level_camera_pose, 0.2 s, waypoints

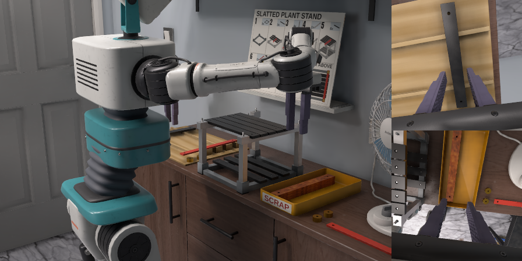R 287 411 1457, -1 100 0, 57 1 -82, 42. L -114 568 2162, 1 100 0, -56 0 83, 44. Base. Camera 642, -1 27 96, 100 2 0
R572603614499600500557501418042 L471642791501600500444500583044 B500500500

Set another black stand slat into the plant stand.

L471643791
